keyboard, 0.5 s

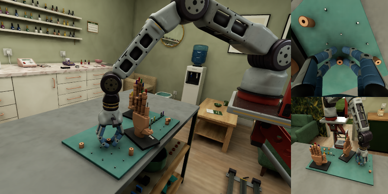R -113 381 559, 0 100 0, -90 0 -43, 11, tips 18 -13 145, 18 14 145, -18 16 146, -18 -15 146. Camera 412, 3 30 95, 100 -9 0

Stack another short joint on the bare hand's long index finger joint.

> thumb 0 -5 2 index 0 5 3 middle 0 6 3 ring 0 -7 3
